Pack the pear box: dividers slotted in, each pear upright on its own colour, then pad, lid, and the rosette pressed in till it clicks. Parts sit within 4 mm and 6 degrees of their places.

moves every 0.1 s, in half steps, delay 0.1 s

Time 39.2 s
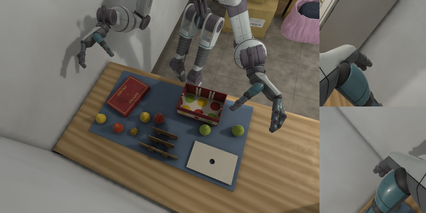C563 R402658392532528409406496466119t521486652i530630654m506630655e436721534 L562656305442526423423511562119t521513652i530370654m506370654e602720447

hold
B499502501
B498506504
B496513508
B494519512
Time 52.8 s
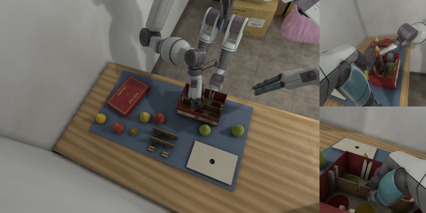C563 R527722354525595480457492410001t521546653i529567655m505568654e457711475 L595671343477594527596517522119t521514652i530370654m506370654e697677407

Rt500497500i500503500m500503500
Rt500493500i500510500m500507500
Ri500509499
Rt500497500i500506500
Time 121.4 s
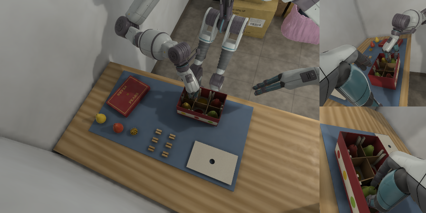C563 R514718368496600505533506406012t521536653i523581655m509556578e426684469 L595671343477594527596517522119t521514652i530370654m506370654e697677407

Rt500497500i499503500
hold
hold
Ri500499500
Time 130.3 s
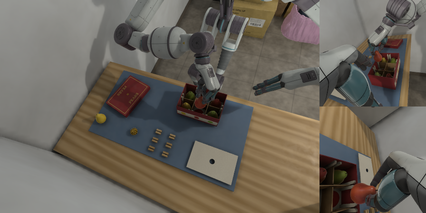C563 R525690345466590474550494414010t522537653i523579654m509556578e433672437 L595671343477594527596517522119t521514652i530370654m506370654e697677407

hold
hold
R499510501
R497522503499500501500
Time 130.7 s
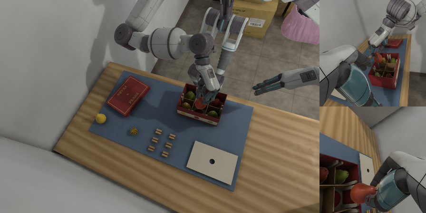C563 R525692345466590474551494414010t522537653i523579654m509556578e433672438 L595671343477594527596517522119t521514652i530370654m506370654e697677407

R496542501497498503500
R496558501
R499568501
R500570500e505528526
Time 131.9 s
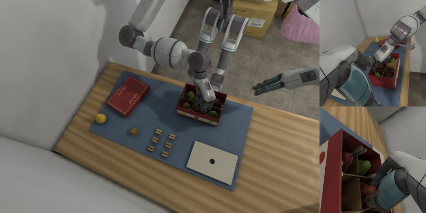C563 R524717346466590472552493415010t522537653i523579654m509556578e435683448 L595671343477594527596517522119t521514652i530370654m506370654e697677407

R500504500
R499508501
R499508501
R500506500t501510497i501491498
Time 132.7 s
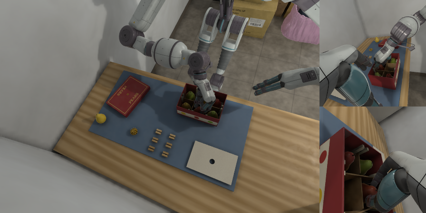C563 R524719346466590472552493415012t521535653i523581655m509556578e435683448 L595671343477594527596517522119t521514652i530370654m506370654e697677407

Ri500501500
Rt501497500i500502500
Rt500494500i499505500m500499504
Rt500495500m500498509
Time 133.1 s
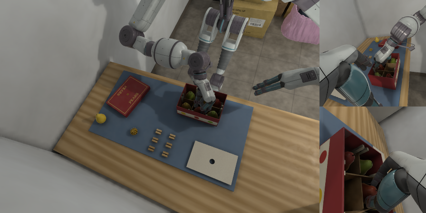C563 R524719346466590472552493415015t522533653i523583655m509556578e435683448 L595671343477594527596517522119t521514652i530370654m506370654e697677407

Rt500498500m500498509
Ri500499500m500499509
Ri500499500m500500503
Rm500500503
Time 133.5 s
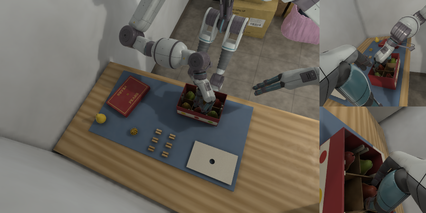C563 R524719346466590472552493415019t522530653i522587655m509554588e435683448 L595671343477594527596517522119t521514652i530370654m506370654e697677407

Rm500501503
hold
R500498500
R500488500
R500474500
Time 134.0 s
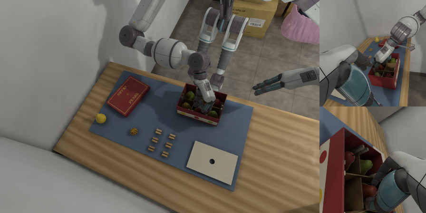C563 R524719346466590472552493415019t522530653i522586655m509554592e435683448 L595671343477594527596517522119t521514652i530370654m506370654e697677407

R500456500
R500442500e492476480
R492430500500504497500e488470479
R477424500499510496500t500499500i500501500e483468486
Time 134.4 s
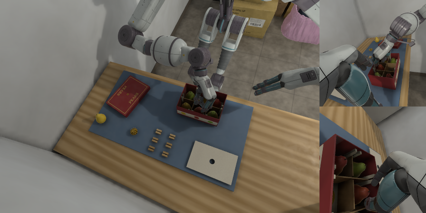C563 R524711346466590472552493415019t522530653i522586655m509554593e434681446 L595671343477594527596517522119t521514652i530370654m506370654e697677407

R439434500499518493500t500496500i500504500
R405446500497526491500
R380466500496534487500
R373478501495538486500e458492569
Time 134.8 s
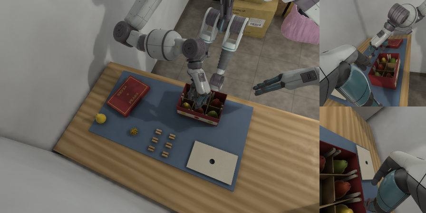C563 R513697346467591475541490409023t521527653i522589655m509555593e429675448 L596671343477594527596517522119t521514652i530370654m506370654e696677407

R371486499493542484500e462494570
R374490499493546484500e471498565
R374494499493548484500
R371496499492550483500
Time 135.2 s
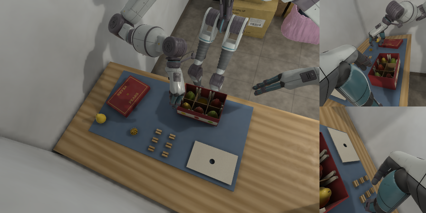C563 R487693346471594480511483402025t521526653i522590655m509555593e421674462 L595671343477594527596517522119t521514652i530370654m506370654e696677407

R370500501493554482500
R370502501493554482500e491504542
R371504499493554482500e494502534
R371506499490556481500e495504530
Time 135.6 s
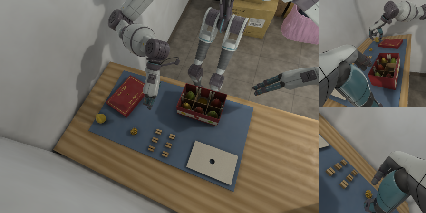C563 R464693346477596485477480405025t521526653i522590655m509555593e418675473 L595671343477594527596517522119t521514652i530370654m506370654e696677407

R373510501490556481500e498508521
R371510499493554482500e500508514
R371512499493552482500e503506509
R371512499493552484500e503504503
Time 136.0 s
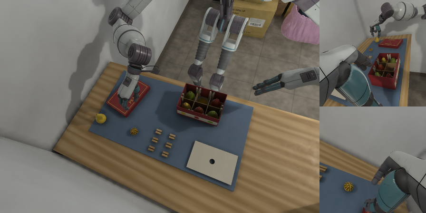C563 R434695347488598487436482425025t521526653i522590655m509555593e417676478 L595671343477594527596517522119t521514652i530370654m506370654e697677407

R373518501493550484500e503504500
R373520501493546484500e503502494
R374524499495542486500e503500492
R377528500496538487500e503500486
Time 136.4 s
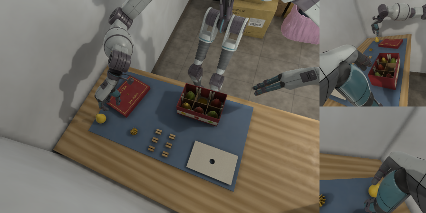C563 R411697347495599486414488450025t521526653i522590655m509555593e418677479 L595671343477594527596517522119t521514652i530370654m506370654e697677407

R390534498496532490500e503500486
R408538497496526493500e504502487
R439534495497516497500
R468530495499508499500
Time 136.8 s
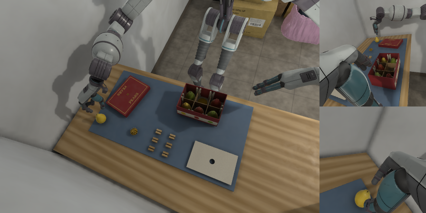C563 R385704347501599483403497475025t521526653i522590655m509555593e418676476 L595671343477594527596517522119t521514652i530370654m506370654e697677407

R490518496499504501500
hold
hold
hold
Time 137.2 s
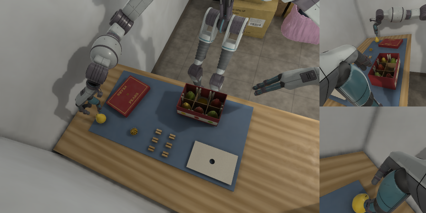C563 R381708346501598482402497479025t521526653i522590655m509555593e419677475 L595671343477594527596517522119t521514652i530370654m506370654e697677407

R501516499
R503532497
R503548497
R503552494
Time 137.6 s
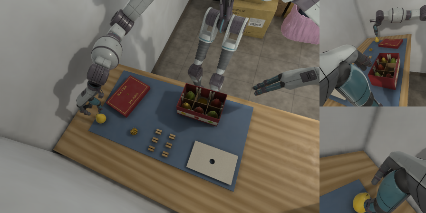C563 R381710346501598482402497479025t521526653i522590655m509555593e420679475 L595671343477594527596517522119t521514652i530370654m506370654e697677407

R503542494
R500528497
R499512499
R500506500
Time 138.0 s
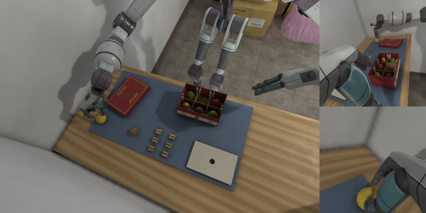C563 R382720345501598482402497479025t521526653i522590655m509555593e422682475 L595671343477594527596517522119t521514652i530370654m506370654e697677407

hold
Rt500504500i500498500
Rt500507500i500495500
Ri500495500
Rt500505500i500495500
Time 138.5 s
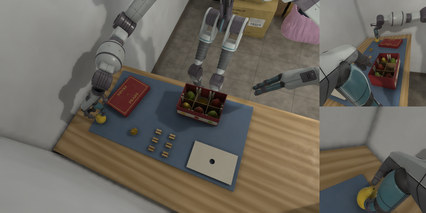C563 R382720345500598482402497479023t522528653i523589655m509555593e423682475 L595671343477594527596517522119t521514652i530370654m506370654e697677407

Rt500505500i501495500
Ri501495500
Rt499500500i501495500
Rt500503499i500497499
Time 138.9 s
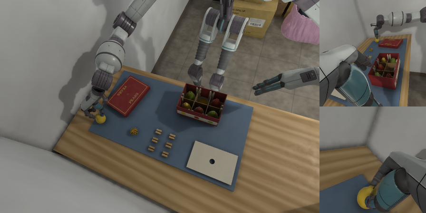C563 R382720345500598482402497479014t522534654i523583655m509555593e423682475 L595671343477594527596517522119t521514652i530370654m506370654e697677407

Rt501509498i501492498m500500497
Rt501515496i501488497m500499496
Rt501515496i501488497
Rt501515496i502487496m500500496
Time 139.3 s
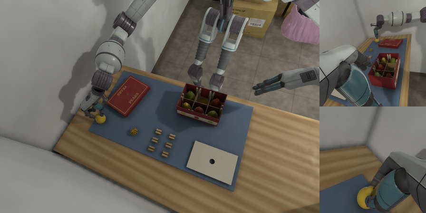C563 R382721345500598482402497479011t522536653i523580655m509555590e422682475 L595671343477594527596517522119t521514652i530370654m506370654e697677407

Ri502486496m500500496
Rm500500496
Rm500500496
hold
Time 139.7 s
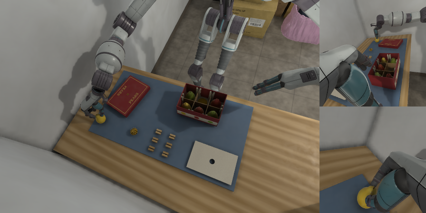C563 R382721345500598482402497479010t522536653i523580654m509554586e423682475 L595671343477594527596517522119t521514652i530370654m506370654e697677407

R501496501m500500496
R501488501
R500474500m500501497e489486500
R503458500500498500500
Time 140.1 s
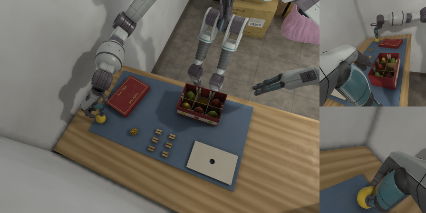C563 R382720345500598482402497479010t522536653i523580654m509554581e422682475 L595671343477594527596517522119t521514652i530370654m506370654e697677407

R525442503501490499500
R556434507501482499500
R586436508501474499500
R606446512501468499500e490492527
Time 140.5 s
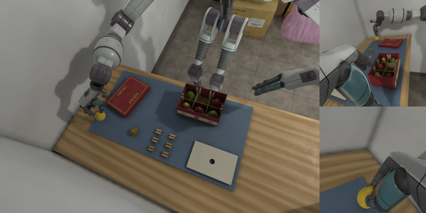C563 R387709346502598482404497473010t522536653i523580654m509555580e420678477 L595671343477594527596517522119t521514652i530370654m506370654e696677407

R617454512500462497500e491494528
R621460513500458497500e491494525
R623468515501454496500e493496521
R624470513501452496500e494496517
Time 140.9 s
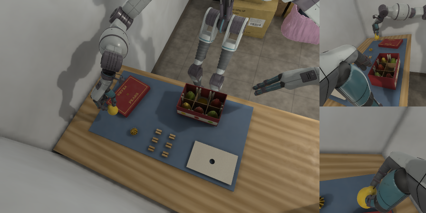C563 R410699348506598483414497450010t522536653i523580654m509555580e418677482 L595671343477594527596517522119t521514652i530370654m506370654e697677407

R626472512501450496500e496496510
R626474512501448496500e497496506
R626478512503446494500e497496500
R626478512502444493500e499496493
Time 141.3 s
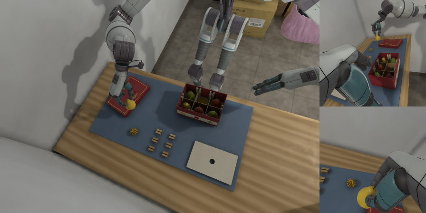C563 R436693351512598488436499423010t522536653i523580654m509555580e417677484 L595671343477594527596517522119t521514652i530370654m506370654e697677407

R627482510500444494500e500498486
R627484510500444494500
R629484512501444496500
R629486512501446496500
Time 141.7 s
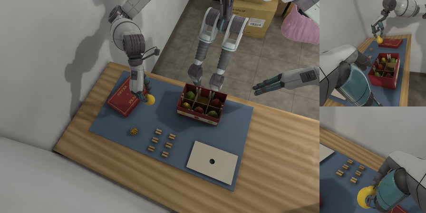C563 R459690354518598493465500406010t522536653i523580654m509555580e417676482 L595671343477594527596517522119t521514652i530370654m506370654e697677407

R630488510500448494500
R630490510500450494500
R630492510501452496500
R630496510501454496500
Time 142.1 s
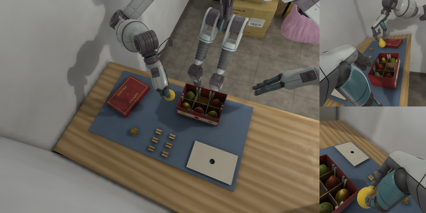C563 R485687356521598501502501400010t522536653i523580654m509555580e420678473 L595671343477594527596517522119t521514652i530370654m506370654e697677407

R630500510501458496500
R630504510501462496500
R619512510501468496500
R600518509500474497500
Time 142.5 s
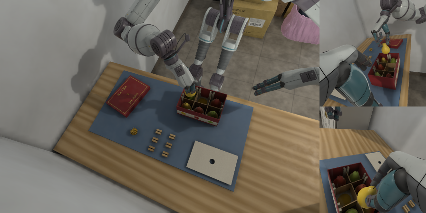C563 R515686360521597509536501407010t522536653i523580654m509555580e427681459 L595671343477594527596517522119t521514652i530370654m506370654e697677407

R566524505500482497500
R535524505
R511516503501496499500
R501504501500498500500
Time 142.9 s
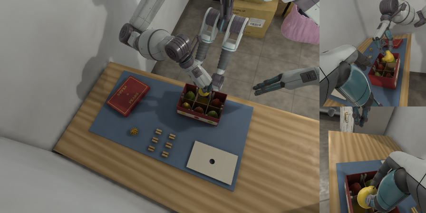C563 R530691361520597512548501412010t522536653i523580654m509555580e434685453 L595671343477594527596517522119t521514652i530370654m506370654e697677407

R499498499
hold
R500502500
R499510501
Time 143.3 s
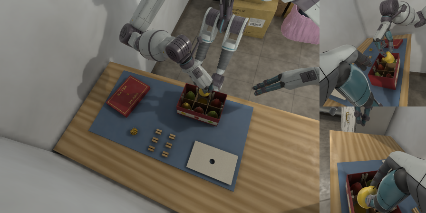C563 R531692361520597512549501413010t522536653i523580654m509555580e434685452 L595671343477594527596517522119t521514652i530370654m506370654e697677407

R499522501
R497540500
R497556500497502500500
R500568500
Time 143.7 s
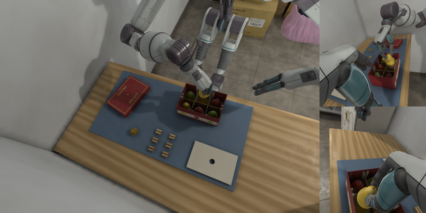C563 R530698361520597512549501413010t522536653i523580654m509555580e435687455 L595671343477594527596517522119t521514652i530370654m506370654e697677407

R500572500
R500566500e505516526
R500556500500500500500
R500542500
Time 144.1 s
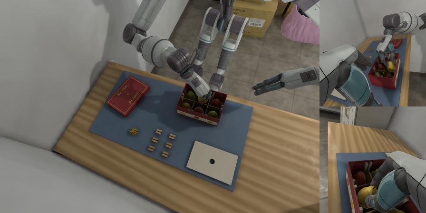C563 R530712361520597511548500412010t522536653i523580654m509555580e436692461 L595671343477594527596517522119t521514652i530370654m506370654e697677407

R500530500
R500514500
hold
hold
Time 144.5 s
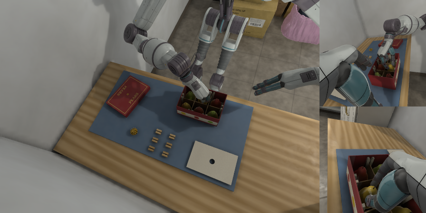C563 R530717361520597511548500413010t522536653i523580654m509555580e437693464 L595671343477594527596517522119t521514652i530370654m506370654e697677407

R500500500
hold
R499504501
R499508501
R499510501
R500508500t501511498i501490498m500500499
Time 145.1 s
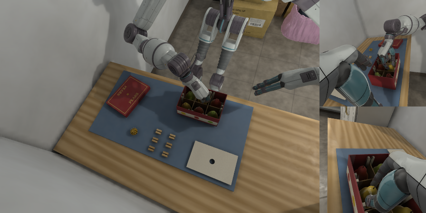C563 R530718361520597511548500412010t522536653i523580654m509555580e437694464 L595671343477594527596517522119t521514652i530370654m506370654e697677407

Rt500504499i500497499
Rt500499500i500501500m500500501
Rm500500501
Rt500499500i500501500
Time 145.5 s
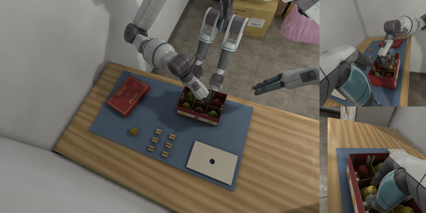C563 R530719361520597511548500412012t522535653i523581655m509555579e437694464 L595671343477594527596517522119t521514652i530370654m506370654e697677407

hold
Rt500497500i500503500
Rt500496500i500504500
hold
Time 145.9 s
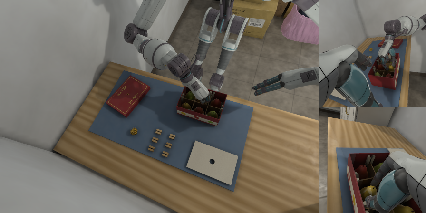C563 R530719361520597511548500412015t522533653i523582655m509555580e437694465 L595671343477594527596517522119t521514652i530370654m506370654e697677407

Ri500501500
R500498500m500499506
R500490500m500500507
R500480500i499500500m500500507
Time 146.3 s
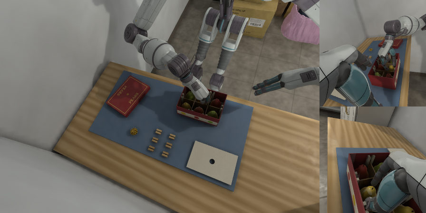C563 R530719361520597511548500412019t522530653i523585655m509555583e437694465 L595671343477594527596517522119t521514652i530370654m506370654e697677407

R500468500m500500507
R500458500m500498505
R500446500i500501500m500499504
R500442500m499500502
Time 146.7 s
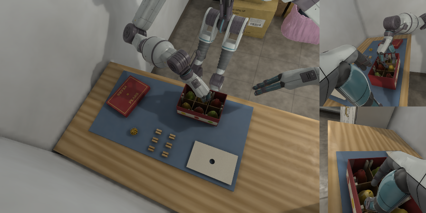C563 R530712361520597511548500412018t522530653i522585655m509554591e436692462 L595671343477594527596517522119t521514652i530370654m506370654e697677407

R500452500
R500468500m500501501
R501484499
hold
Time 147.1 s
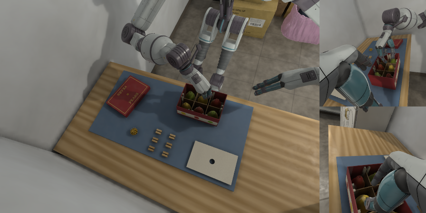C563 R530703361520597511548500412019t522530653i523586655m508554592e435689459 L595671343477594527596517522119t521514652i530370654m506370654e697677407

R500500500
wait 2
Rt499495501i500506501m499500505
Rt499482502i500520502m499502523
Rt500469501i504532501m497527550
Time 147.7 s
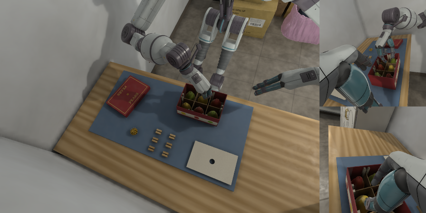C563 R530703361520597511548500412021t522529654i523588655m509554594e435689458 L595671343477594527596517522119t521514652i530370654m506370654e697677407

Rt501465498i505531499m497566554
Rt501472496i507524496m498565536
Rt500484497m500545511
Rm501522500
